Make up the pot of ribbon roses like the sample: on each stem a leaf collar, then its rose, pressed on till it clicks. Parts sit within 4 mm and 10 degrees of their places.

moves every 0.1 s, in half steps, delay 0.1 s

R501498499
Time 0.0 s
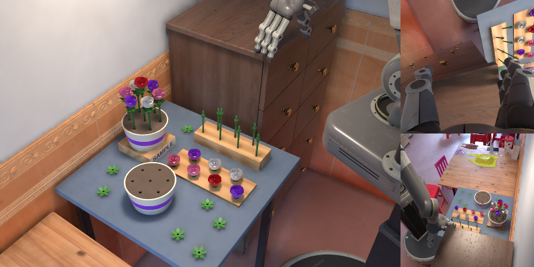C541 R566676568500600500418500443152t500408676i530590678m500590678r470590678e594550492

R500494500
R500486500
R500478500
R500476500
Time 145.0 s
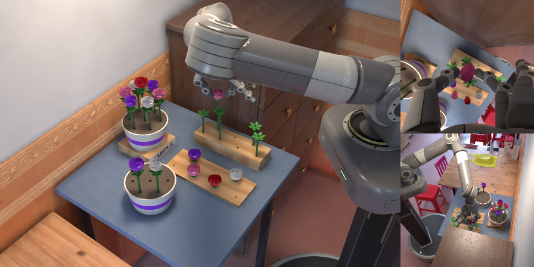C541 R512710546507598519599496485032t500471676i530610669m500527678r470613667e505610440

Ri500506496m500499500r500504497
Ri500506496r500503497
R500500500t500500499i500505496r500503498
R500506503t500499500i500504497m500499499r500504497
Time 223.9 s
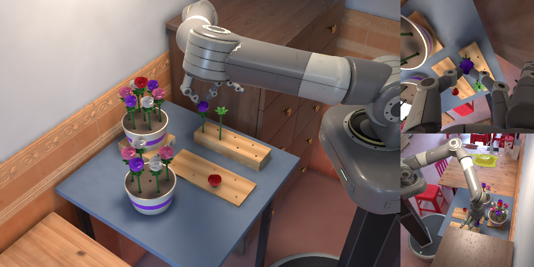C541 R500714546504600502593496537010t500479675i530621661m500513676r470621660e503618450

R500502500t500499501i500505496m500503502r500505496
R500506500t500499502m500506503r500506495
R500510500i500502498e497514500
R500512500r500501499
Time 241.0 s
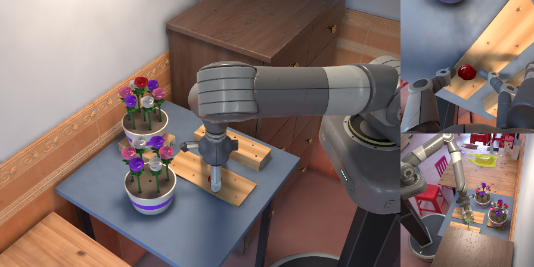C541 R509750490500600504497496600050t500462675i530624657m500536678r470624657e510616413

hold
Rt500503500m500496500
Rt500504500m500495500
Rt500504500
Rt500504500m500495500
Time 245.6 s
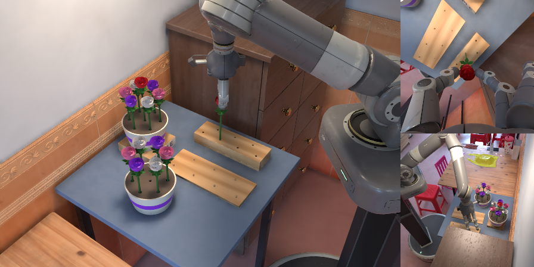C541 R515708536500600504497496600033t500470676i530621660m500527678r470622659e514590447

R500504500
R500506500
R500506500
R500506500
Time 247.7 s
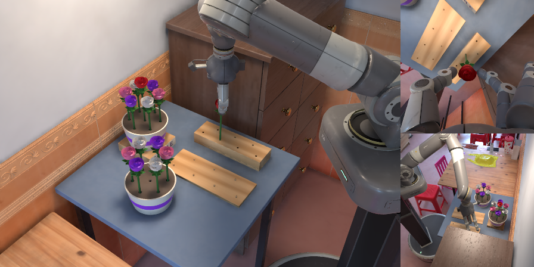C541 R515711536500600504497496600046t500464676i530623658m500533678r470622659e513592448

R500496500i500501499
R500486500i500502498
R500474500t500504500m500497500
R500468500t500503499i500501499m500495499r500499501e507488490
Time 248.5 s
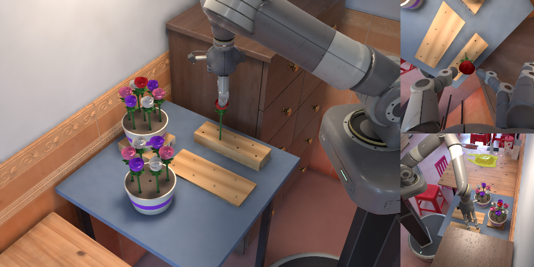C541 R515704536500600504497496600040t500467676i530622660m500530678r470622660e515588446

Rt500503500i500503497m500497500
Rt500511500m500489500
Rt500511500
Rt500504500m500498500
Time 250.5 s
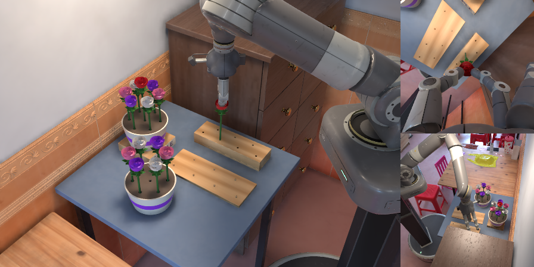C541 R515707536500600504497496600015t500481676i530625657m500518678r470624657e514590447

R501516499
R500520497
R499520499m500495499
R500516500m500493498
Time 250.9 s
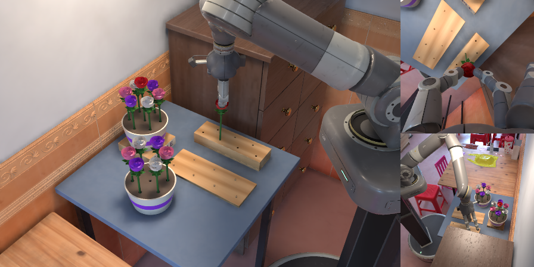C541 R515708536500600504497496600021t500480676i530625657m500524679r470624657e514590447

Rt500503499i500498502m500489497r500498502
Rt500505498i500493506m500488496r500496503
Rt500505499i500493506r500495505
Ri500492506r500494505
Ri500493505r500493505
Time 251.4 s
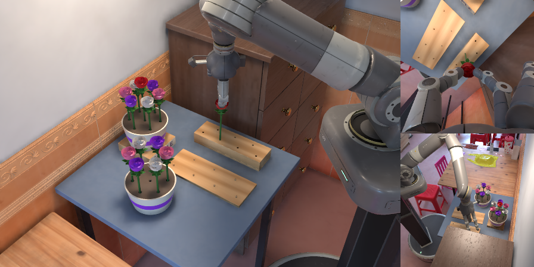C541 R515708536500600505497495600020t500480675i530619661m500523679r470621659e514591447

R500512497t500503499i500496503m500491498r500495504
R500494497t500501500i500502499m500497500r500502499
R501478499t500499500i500505497m500501500r500505496
R501480501t500498500m500503500
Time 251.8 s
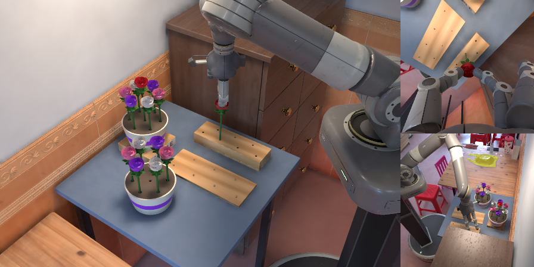C541 R515707536500600504497496600019t500480675i530615665m500522679r470616664e514590447

Rt500490500i500503497m500509500r500504497
Rt500484501i500504496m500513500r500504497
R497502500t500486500r500503497
R500504500t500490500i500509492
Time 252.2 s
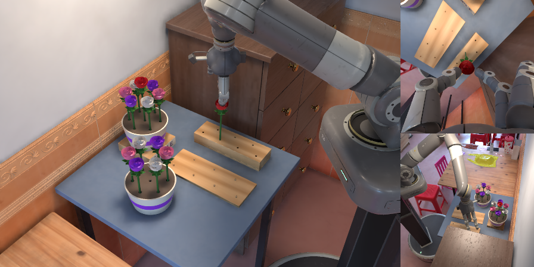C541 R515705536500600504497496600034t500472676i530617664m500530679r470623659e515588446

R500506500t500495500r500504496
R500510500i500508493r500503497
R500514500r500503497
R501516499i500503497r500503497
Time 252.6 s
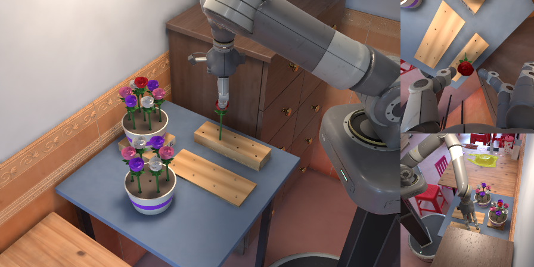C541 R514706536500600504497496600050t500463676i530622659m500536679r470620661e515589447

R500516500i500500499r500503497
R500518500i500499500r500503497e491514503
R500518500r500503497e491514503
R500512500i500501500r500504497e496508501
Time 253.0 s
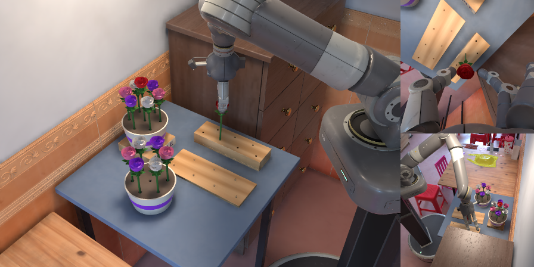C541 R515710536500600504497496600050t500463676i530624657m500536679r470617663e513591447

Re499502501
hold
Rt500504500m500495499r500506494
Rt500505500m500494499
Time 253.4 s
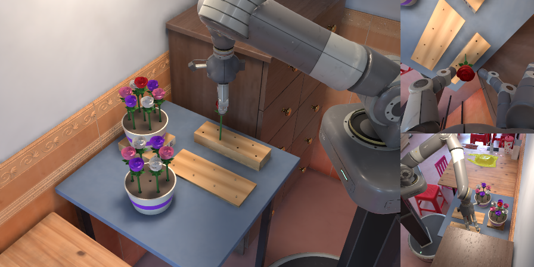C541 R515712536500600504497496600050t500463676i530625656m500536679r470620661e513592448

Rt500505500m500494500
Rt500501500m500499500
Rt500503499i500499501m500495499r500504497
Rt500502500i500500499m500498500r500505495
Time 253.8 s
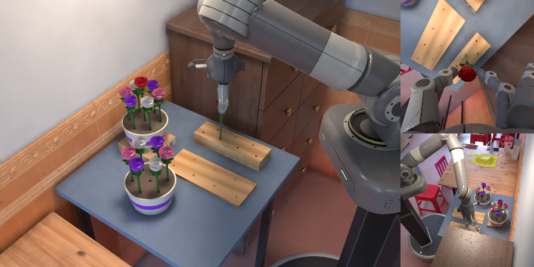C541 R515712536500600504497496600040t500467676i530625657m500530678r470619662e513592448

Ri500499500m500496499r500504496
Rt500505499i500497502m500492498r500498501
Rt500507498i500495504m500488497r500492506
Rt500507498i500494505
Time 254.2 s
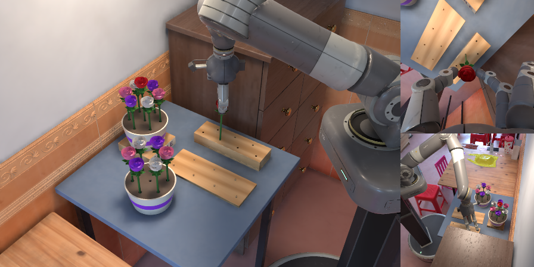C541 R515712536500600504497496600037t500468676i530619662m500528678r470623658e513592448

Rt500508498i500495504r500492506
Ri500496503r500492505
Rr500492505
R500498500t500505499i500497502m500493498r500492505
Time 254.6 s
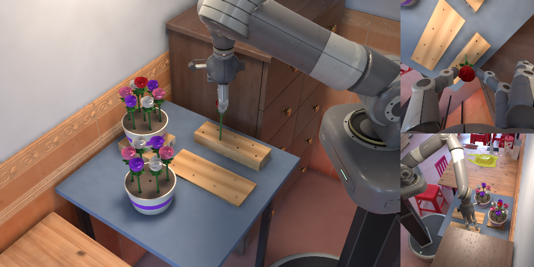C541 R515712536500600504497496600033t500470675i530611668m500526677r470612666e513592448

R500488500t500504500m500495499r500493504
R500476500t500502500i500501499m500497500r500495503
R501454499t500501500i500504497m500498500r500498502
R500434497i500505496m500499500r500504499
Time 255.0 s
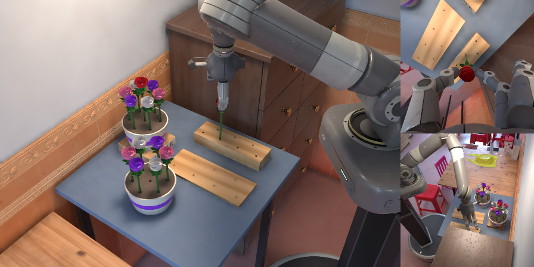C541 R514709536500600504497496600033t500470676i530608670m500526678r470604671e514591447

R493412493r500507496e528458471
R482398484t500500499m500499500r500508495e531458460
R466404463t500499500i500503498r500508494e532462446
R450416446i500504497m500500499r500507495e529470437
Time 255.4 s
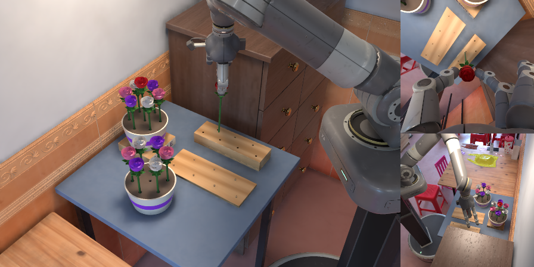C541 R513690534500600505497495600033t500470676i530613666m500527678r470610668e520581441

R436428434t500501500i500504497m500499499r500506496e525482433
R429438427i500504497r500505497e522490436
R428442425t500502500m500498500e522494441
R428442425t500503499i500499501m500496499e522494447
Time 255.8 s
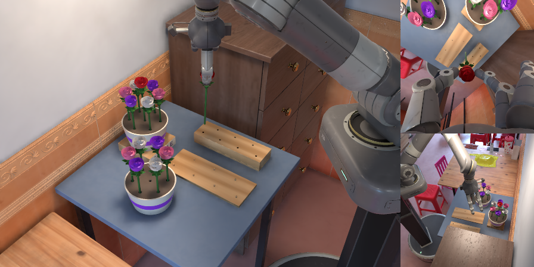C541 R500674520500600505497495600034t500470676i530618663m500527677r470619662e526576426

R429442427i500497502r500499501e520496454
R429442427t500502500m500497500e518498461
R429442427t500501500m500498500e517500468
R428446425i500499501m500499500r500501499e514500474
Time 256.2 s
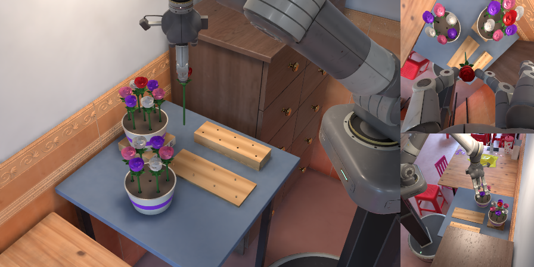C541 R484660503500600505497495600033t500470675i530616664m500527678r470618663e531576414

R426458421i500501500e507506475
R428478422i500502499r500502498e497516476
R435524433i500502498m500499500r500504497e485532475
R448568447t500501500i500504496e477546475
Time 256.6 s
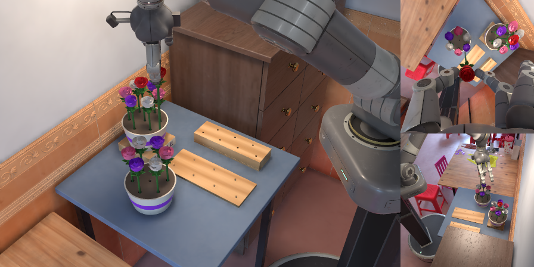C541 R469651486500600505497495600033t500470676i530617664m500527678r470617664e533578408

R470598471i500504496r500504496e473552476
R489606488t500500501r500503498e474550481
R500596500t500501500i500507494r500501499e478544485
R503578503t500501500e482536489
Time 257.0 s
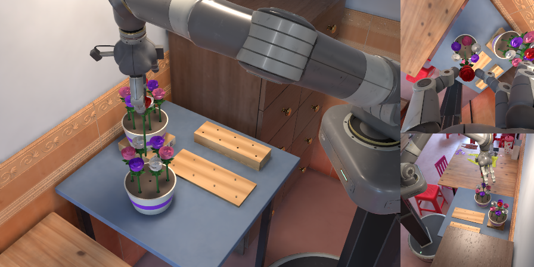C541 R461670478501600504497496600034t500470676i530616665m500527678r470621660e527589403

R501552501m500499500
R501532501
R501514501
hold
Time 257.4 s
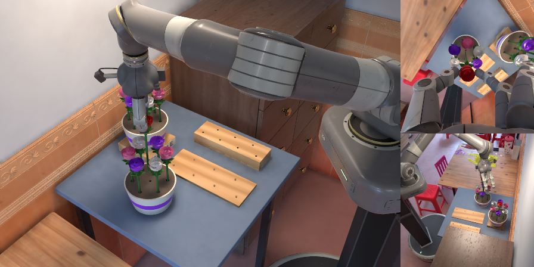C541 R461683478500600504497496600034t500470676i530619662m500527678r470621660e524595402

hold
hold
hold
hold
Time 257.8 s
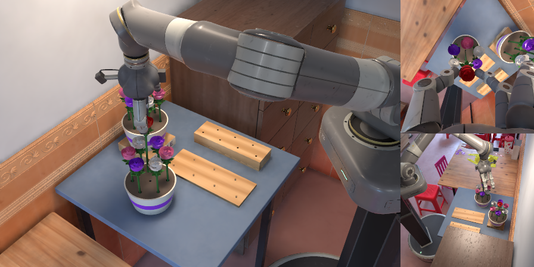C541 R461683478500600504497496600034t500470676i530619662m500527678r470621660e524595402

hold
hold
hold
R500508500
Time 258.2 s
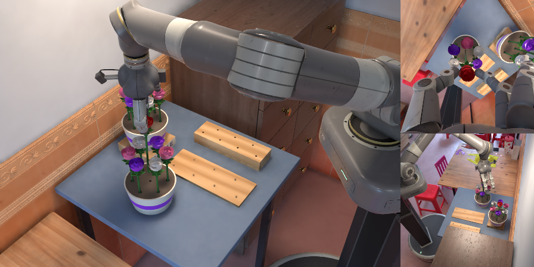C541 R461683478500600504497496600034t500470676i530619662m500527678r470621660e524595402

R499516499501500499500
R497528500503500497500
R496536501
R499534501503500500500
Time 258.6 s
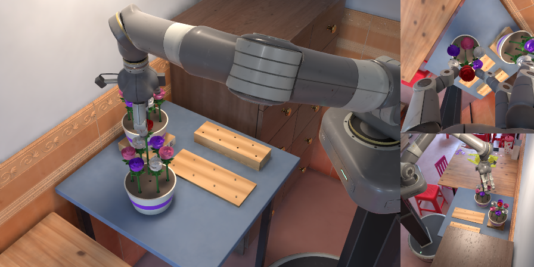C541 R461687478501600505497495600034t500470676i530619662m500527678r470621660e522597401

R500526500t500500499
R501518499
R500514500
R499508501
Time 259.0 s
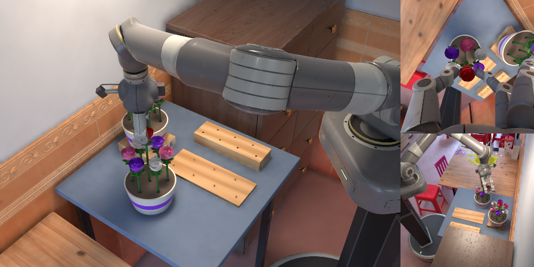C541 R460693478501600506497494600034t500470676i530619662m500527678r470621660e521601400

Rt500501500
hold
hold
R501506501
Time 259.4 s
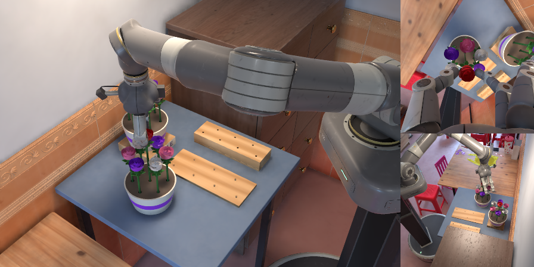C541 R460694478501600507497494600035t500469676i530619662m500527678r470621660e521601400

R501514501
R500524503e493522496
R499528501501500499500e493524496
R500524500e494518497
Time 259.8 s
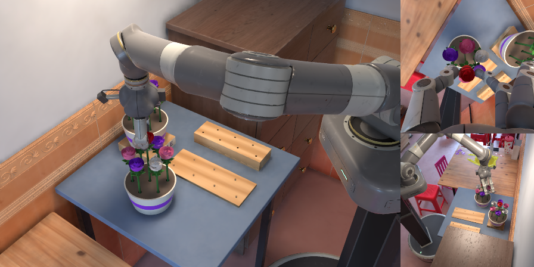C541 R460698479501600507497493600035t500469676i530619662m500527678r470621660e520604400

R500514500
R501506501
Ri500503497
R500502500t500501500i500501499m500499500
